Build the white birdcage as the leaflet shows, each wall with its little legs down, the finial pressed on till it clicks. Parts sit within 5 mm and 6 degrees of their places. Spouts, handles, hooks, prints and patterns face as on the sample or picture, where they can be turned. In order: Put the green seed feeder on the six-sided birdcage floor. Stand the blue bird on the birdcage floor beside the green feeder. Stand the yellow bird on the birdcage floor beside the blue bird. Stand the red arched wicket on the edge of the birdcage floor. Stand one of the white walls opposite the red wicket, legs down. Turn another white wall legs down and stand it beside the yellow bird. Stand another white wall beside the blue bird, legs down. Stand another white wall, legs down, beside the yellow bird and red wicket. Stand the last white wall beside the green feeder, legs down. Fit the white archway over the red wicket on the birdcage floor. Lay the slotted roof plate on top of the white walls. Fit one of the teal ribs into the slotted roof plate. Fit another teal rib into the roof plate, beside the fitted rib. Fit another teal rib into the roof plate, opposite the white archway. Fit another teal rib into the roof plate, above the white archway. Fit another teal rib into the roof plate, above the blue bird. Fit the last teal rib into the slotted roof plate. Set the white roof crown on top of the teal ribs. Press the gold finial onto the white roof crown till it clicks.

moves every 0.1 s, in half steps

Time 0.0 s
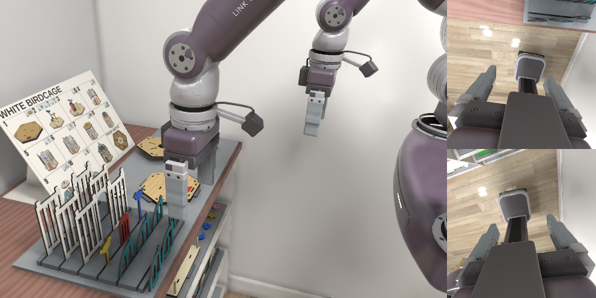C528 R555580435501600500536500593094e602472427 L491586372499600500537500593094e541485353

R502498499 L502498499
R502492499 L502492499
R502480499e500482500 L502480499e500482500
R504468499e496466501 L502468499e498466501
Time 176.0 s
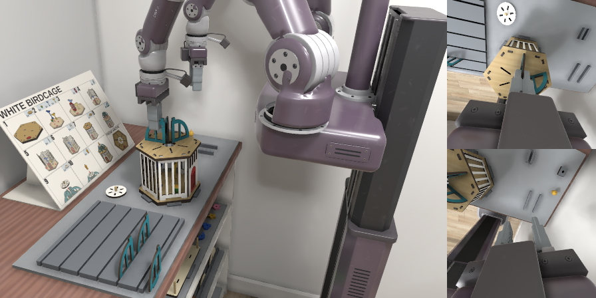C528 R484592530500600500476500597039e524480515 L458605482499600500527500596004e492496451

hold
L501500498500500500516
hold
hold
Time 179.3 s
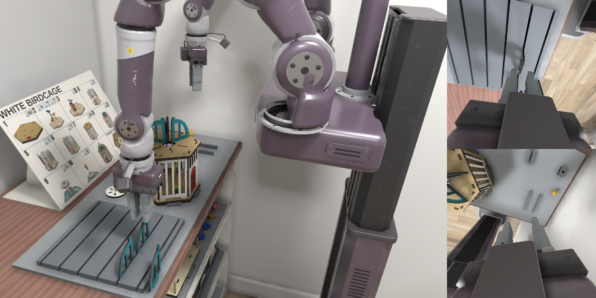C528 R484592529500600500476500597039e524479515 L460631415500600500596500473020e475506414

L502498499
hold
L501498502
hold
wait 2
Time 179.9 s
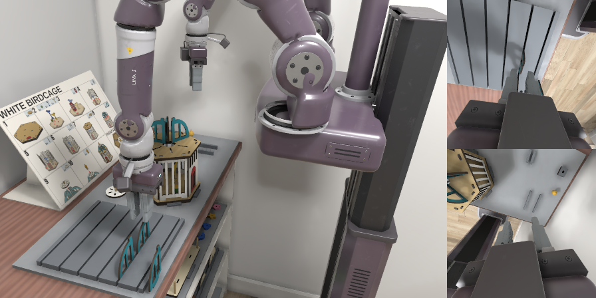C528 R484592529500600500476500597039e524479515 L460631415500600500596500473020e475506415

L502510499
L502522499500502500500
L502530499
L502536499
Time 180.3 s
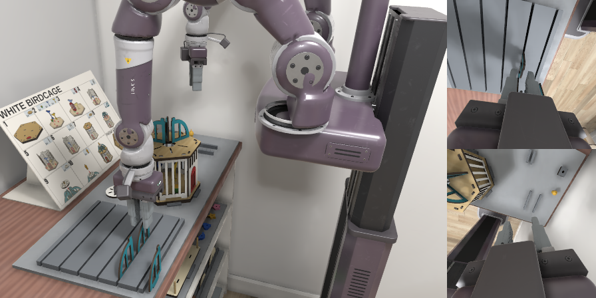C528 R484592529500600500476500597039e524479515 L460636415500600500596500472020e473510415

L502532499
L502524499
L502512499501500502500
hold
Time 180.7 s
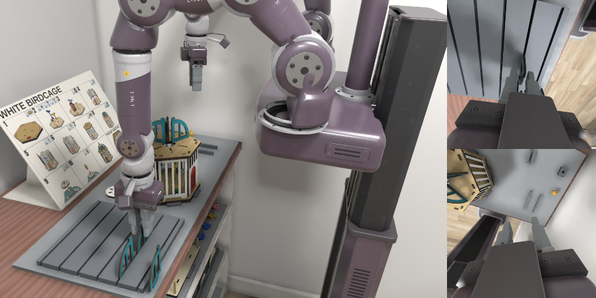C528 R484592529500600500476500597039e524479515 L460641415500600500596500472020e471515415

hold
L502498499500500500480
L502498499
hold
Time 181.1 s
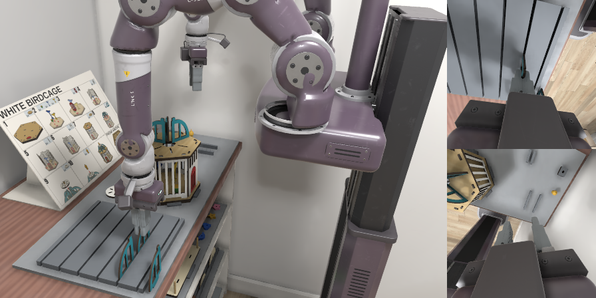C528 R484592529500600500476500597039e524479515 L460641415500600500596500472004e472515415

hold
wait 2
L502486499
L502470499
L502448499
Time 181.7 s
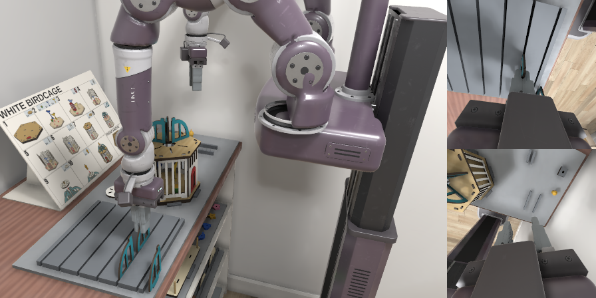C528 R484592529500600500476500597039e524479515 L460638415499600500596501472004e473512415

L502430499
L502418501
L502412506500498500500
L505414517499488498500
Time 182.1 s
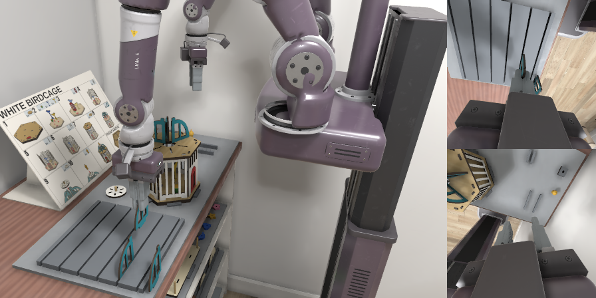C528 R484592529500600500476500597039e524479515 L460621416499600500596501473004e480497414

L509420531499476498500
L517432553499460498500
L523442577502444499500
L529454590502434499500
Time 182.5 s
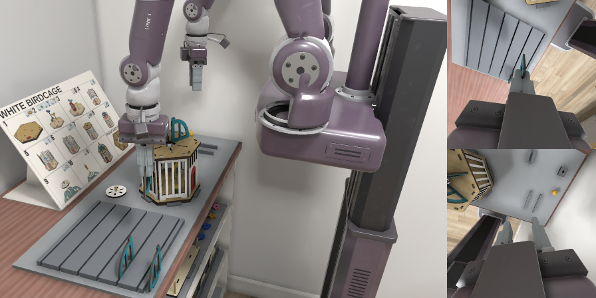C528 R484592529500600500476500597039e524479515 L463606427499600499600501502004e491485421

L531464595501428498500
L532470599501426498500
L530472600502428499500
L530472600502428499500
